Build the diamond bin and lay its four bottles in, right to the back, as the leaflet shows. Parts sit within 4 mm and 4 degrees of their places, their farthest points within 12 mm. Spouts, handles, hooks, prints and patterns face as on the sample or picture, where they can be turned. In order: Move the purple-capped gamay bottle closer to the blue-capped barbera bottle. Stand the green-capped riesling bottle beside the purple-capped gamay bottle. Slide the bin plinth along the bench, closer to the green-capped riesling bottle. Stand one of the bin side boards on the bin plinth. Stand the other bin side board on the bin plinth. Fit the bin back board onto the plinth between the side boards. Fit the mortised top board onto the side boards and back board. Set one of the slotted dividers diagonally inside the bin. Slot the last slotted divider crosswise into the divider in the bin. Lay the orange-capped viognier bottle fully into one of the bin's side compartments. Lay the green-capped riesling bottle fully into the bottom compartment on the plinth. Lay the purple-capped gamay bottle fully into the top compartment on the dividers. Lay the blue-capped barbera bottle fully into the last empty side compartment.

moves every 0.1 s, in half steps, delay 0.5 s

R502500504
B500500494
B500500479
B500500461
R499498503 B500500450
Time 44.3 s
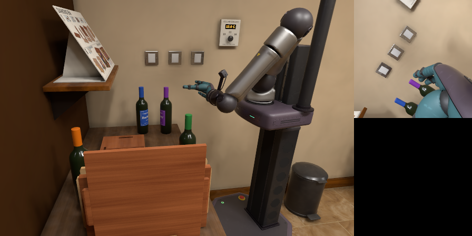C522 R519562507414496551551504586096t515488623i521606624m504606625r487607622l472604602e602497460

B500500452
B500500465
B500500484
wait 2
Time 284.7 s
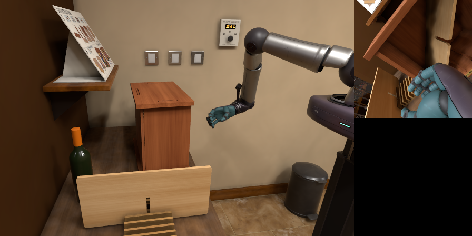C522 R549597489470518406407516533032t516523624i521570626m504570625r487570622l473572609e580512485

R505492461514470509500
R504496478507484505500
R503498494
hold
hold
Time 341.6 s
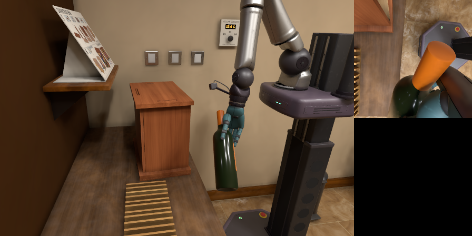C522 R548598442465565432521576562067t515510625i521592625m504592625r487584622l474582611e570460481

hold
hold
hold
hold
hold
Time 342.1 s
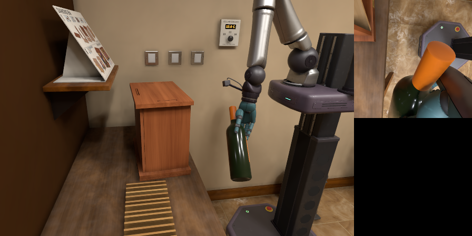C522 R561598454465565432520576562067t515510625i521592625m504592625r487584622l474582611e584460495

hold
hold
R504498516492504497500
R505502531486510494500e485512549
R505506554477518490500e474524597
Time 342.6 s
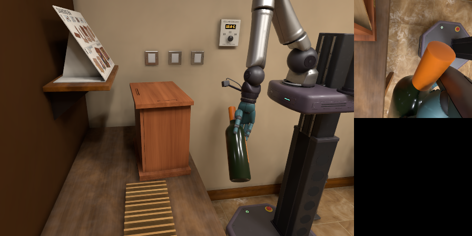C522 R560598453465565433521576562067t515510625i521592625m504592625r487584622l474583611e584460494

R505510570470526486500e472538643
R506512580467530483500e482552678
R505512583464532483500e498558688
R506512582464532483500e518558673
R506514582464530483500e530552649
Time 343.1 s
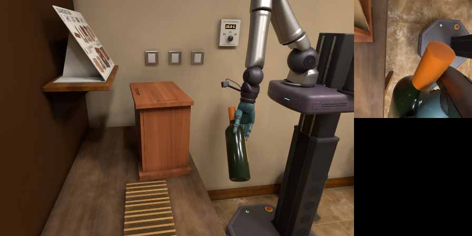C522 R560599455464563432524577559067t515510625i521592625m504592625r487584622l473583611e583460497

R506516582464530483500t502546486i498467497r502493499l499503498e537546623
R505516583462532484500e538540600
R501516589459536485500e537538589
R502514587462534484500e531532565
R506516582462532484500
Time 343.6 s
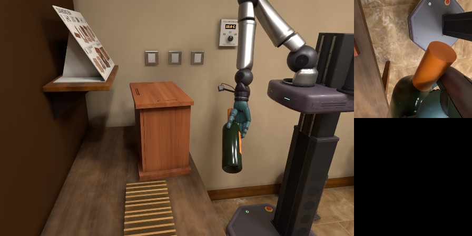C522 R560602471456553428544583534067t516510625i521592625m504592625r487584622l473583611e579469528

R506516580464532483500
R507516580464532483500
R507514580464532483500
R507516580462532484500
R506514578463532485500t499546485i498466496m501481497r501494500l499503498
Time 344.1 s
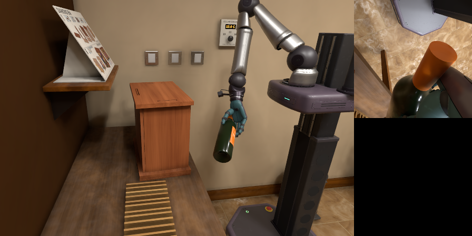C522 R561606489445542428559581502067t517510625i521592625m504592625r488584622l474583611e586477548

R506516578463532485500
R506514578463532485500
R506514578463532485500t497546486l499503498
R506514576463532485500
R506514576463532485500
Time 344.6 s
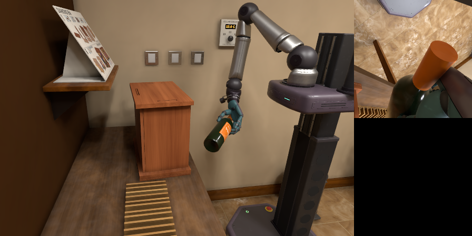C522 R561611506434534434566569470067t518510625i522592625m504592625r488584622l474583611e589484557

R506514576463532485500
R506512576463532485500
R506512576463532485500
R506512576466532486500
R504514577466532486500
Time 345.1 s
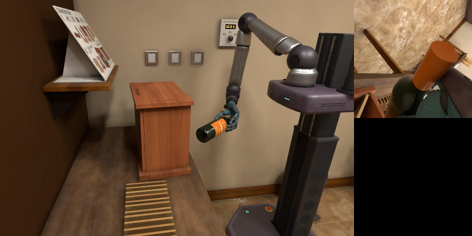C522 R561615523423529443563549440067t518510625i522592625m505592625r489584622l474582611e593494567

R506512576466532486500t496547486m500482498l499504498
R506512576464532487500
R505512574464532487500
R502512573467532488500
R489510562469528489500t495547485r501497499l499503498
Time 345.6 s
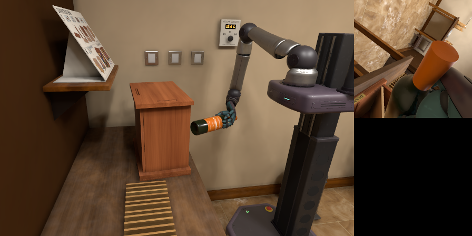C522 R561619540415529456551524418067t518510625i522592625m505591625r489583622l474582611e597506574

R475508547476524492500
R460504523483516498500
R455500505t494548485i497469496r500499500l499504498
R466496495
hold
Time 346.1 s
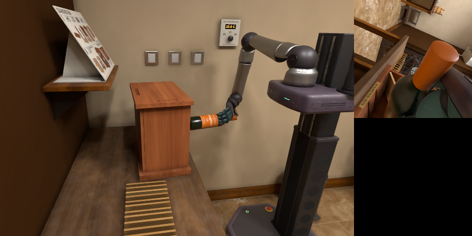C522 R562623557410532470531498405067t518509625i522591625m506591626r489583622l474583611e603517580

hold
Rm499484497r501497500l499503498
R504494498499500507500
hold
R504494498500500509500
